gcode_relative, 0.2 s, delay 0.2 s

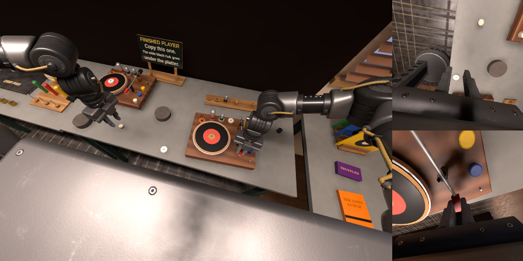R 404 -131 107, -20 3 -98, -15 -99 0, 15. L 346 429 252, 0 0 -100, 99 -11 0, 26. Base. Camera 114 17 752, 47 12 -87, 25 -97 0

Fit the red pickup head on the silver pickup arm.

T1 G91 G1 X2.0 Y1.5 Z-1.1 A-0.1 B-3.9 C4.3 S0.0
